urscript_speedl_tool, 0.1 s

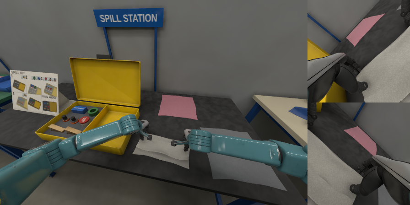R 170 515 305, -1 100 -2, 26 2 96, 34, tips 15 21 124, 21 71 126, 4 70 125. L -55 515 368, 0 100 -2, -27 -2 -96, 34, tips 15 -22 124, 21 -70 125, 4 -71 125. Base. Camera 530, 0 60 80, 100 0 0

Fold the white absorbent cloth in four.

speedl(in_tool([0.000, 0.000, 0.000, 0.00, 0.00, 0.00]), a=5) # right
rq_move(186) # right
set_thumb([0.000, 0.000, 0.000]) # right
set_index([0.000, -0.028, 0.001]) # right
set_middle([0.000, -0.024, 0.000]) # right
speedl(in_tool([0.000, 0.000, 0.000, -0.06, -0.03, 0.00]), a=5) # left
rq_move(186) # left
set_thumb([0.000, 0.000, 0.000]) # left
set_index([0.000, 0.024, 0.000]) # left
set_middle([0.000, 0.021, 0.001]) # left
set_base([0.000, 0.000, 0.00])
